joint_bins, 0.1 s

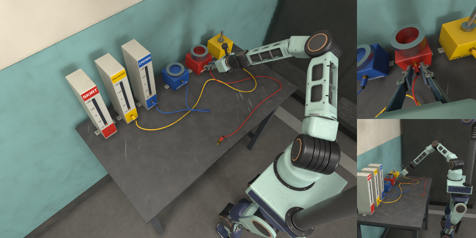R joints 58 66 41 92 36 -7 93, 695 -260 66, 71 -1 -70, 0 -100 1, 26. Torso joints 438. Base. Camera 83 503 1054, 40 -34 -85, -66 -75 -1

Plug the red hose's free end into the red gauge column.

130 126 129 131 127 129 127 47 128 128 128 128
